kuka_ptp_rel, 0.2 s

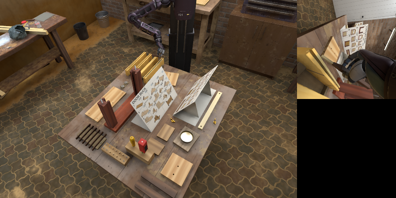R joints 41 72 -115 133 -49 -62 57, 313 -219 148, 60 -36 -71, 58 81 9, 8, tips 8 31 102, 21 49 104, 1 52 105, -8 34 48, -16 30 49. Torso joints 810. Base. Camera 1727 -124 1232, -63 -11 -77, -8 99 -8

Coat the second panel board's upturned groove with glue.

PTP_REL {A1 1.01, A2 -1.56, A3 2.67, A4 1.64, A5 0.69, A6 -3.18, A7 -0.88}
GRIP(0.0)
